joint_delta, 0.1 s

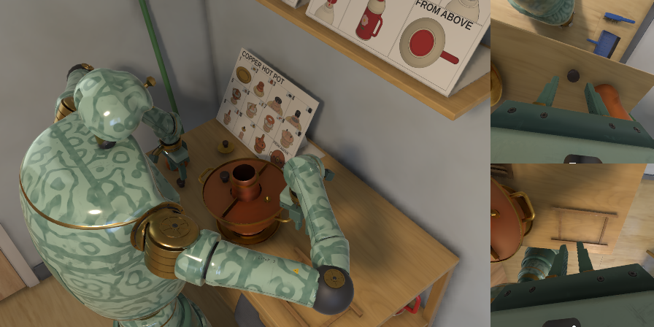R joints 78 54 -76 121 119 -116 -96, 403 -229 248, 1 0 -100, 34 -94 0, 19. L joints 58 70 -92 124 80 -81 -91, 309 307 77, 0 0 -100, -8 100 0, 50. Torso joints 370. Base. Camera -120 -834 1309, 36 60 -72, 81 -58 -7

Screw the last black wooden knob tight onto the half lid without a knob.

L487501499487484520515500 B500500500
